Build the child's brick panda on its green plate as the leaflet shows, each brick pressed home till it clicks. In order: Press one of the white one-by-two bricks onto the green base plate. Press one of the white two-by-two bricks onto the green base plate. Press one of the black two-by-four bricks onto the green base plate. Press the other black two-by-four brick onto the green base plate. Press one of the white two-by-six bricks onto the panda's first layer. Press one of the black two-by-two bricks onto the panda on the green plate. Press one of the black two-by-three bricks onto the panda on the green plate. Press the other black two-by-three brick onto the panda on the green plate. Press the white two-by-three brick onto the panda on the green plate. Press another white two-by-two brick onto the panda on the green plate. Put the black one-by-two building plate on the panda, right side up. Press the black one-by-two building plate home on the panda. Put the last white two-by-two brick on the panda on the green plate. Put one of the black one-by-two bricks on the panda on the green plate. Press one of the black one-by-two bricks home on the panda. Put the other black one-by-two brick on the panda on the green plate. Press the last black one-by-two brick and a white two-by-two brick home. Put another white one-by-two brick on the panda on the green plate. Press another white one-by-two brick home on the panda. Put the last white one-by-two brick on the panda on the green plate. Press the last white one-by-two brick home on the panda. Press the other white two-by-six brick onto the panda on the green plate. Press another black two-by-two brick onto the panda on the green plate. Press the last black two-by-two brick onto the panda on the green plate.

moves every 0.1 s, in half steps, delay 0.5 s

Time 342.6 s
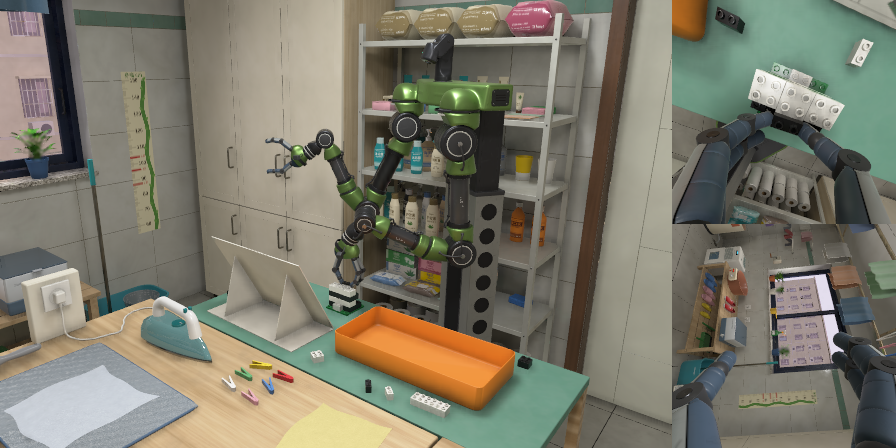C517 R434594798400500501500400500107t500437646i512561647m488561647e533651797 L510686692504600492410507544029t500522648i512480646m488472647e605658690

Lt500499503i500498499m500499500
Lt500500502i500496499m500497500
Lt500502501i500496499m500496500
Lt500503500i500495499m500495500
Lt500512499i500491500m500491500
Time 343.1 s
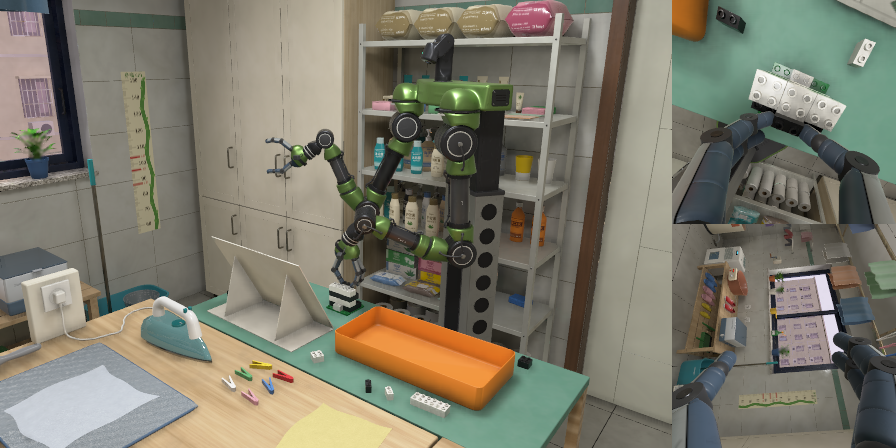C517 R434594798400500501500400500107t500437646i512561647m488561647e533651797 L510687692504600492410508543030t500524645i512482648m488472647e605658690

Lt500508498m500495500
Lt500505498m500499500
Lt500500499m500504500
Lt500499500m500506500
Lt500499500
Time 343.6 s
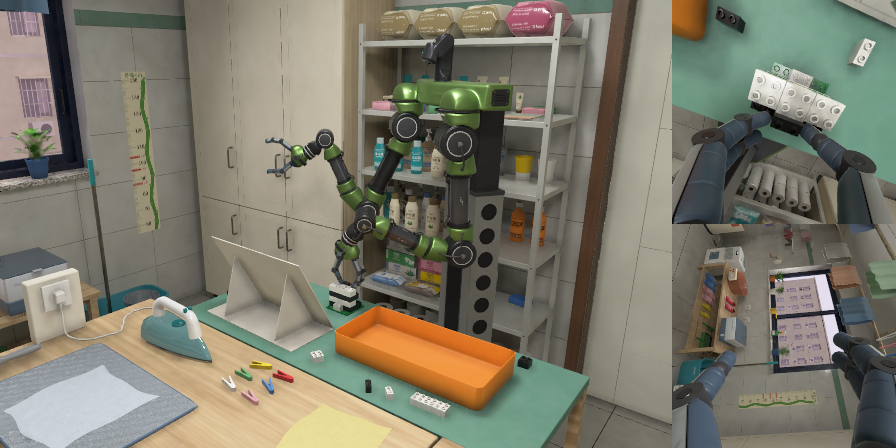C517 R434594798400500501500400500107t500437646i512561647m488561647e533651797 L510687692504600492410508543038t500527647i512476646m488468647e605658690

hold
Lm500501500
hold
L502498501
L502494501
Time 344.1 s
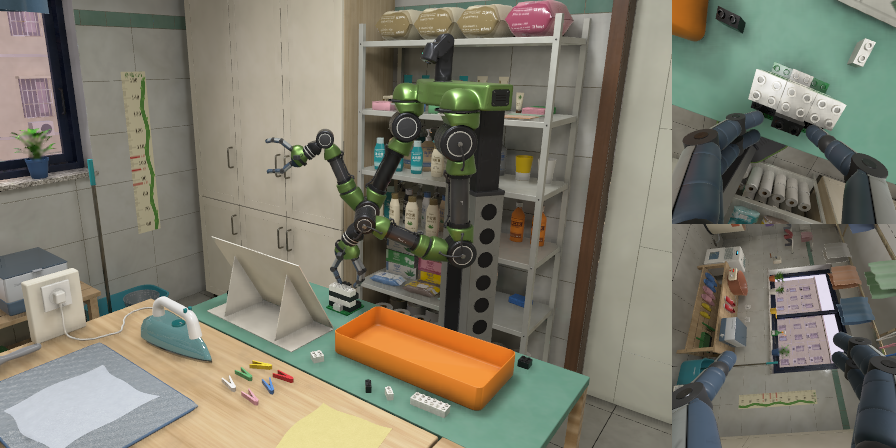C517 R434594798400500501500400500107t500437646i512561647m488561647e533651797 L510687692504600492410508543047t500533646i512470647m488467647e605658690

L503484499
L503472499
L501468498
L501470498
hold
L502490501
hold
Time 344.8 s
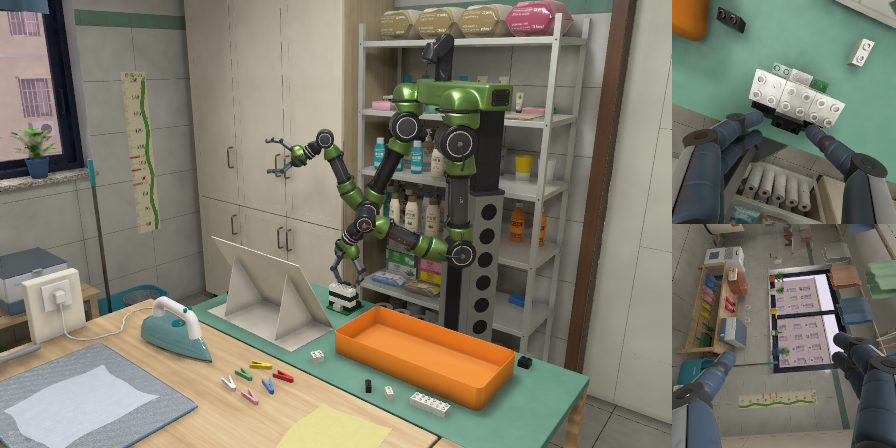C517 R434594798400500501500400500107t500437646i512561647m488561647e533651797 L510686692504600492410507543046t500533645i512470647m488469647e605658690

hold
hold
Lt500490500i500509500m500508500
Lt500480499i500517498m500516499
Lt500479498i500520496m500519496
